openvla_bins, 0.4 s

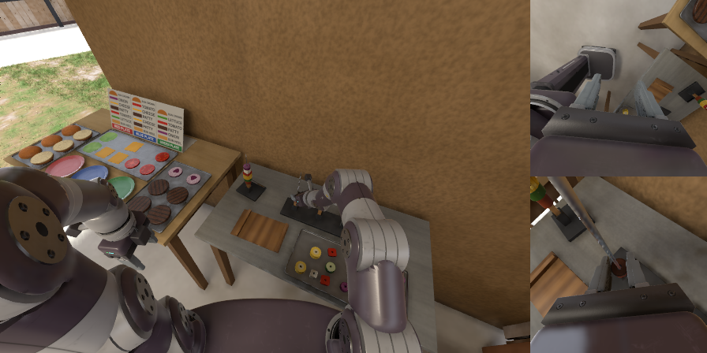R 149 91 998, -30 1 95, 91 -31 29, 29. L -308 193 539, 0 68 73, 10 -73 68, 60. Base. Camera 908, 0 -68 -73

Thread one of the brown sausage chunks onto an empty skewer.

128 127 128 128 128 128 114 128 128 128 128 128 128 163 128 128 128
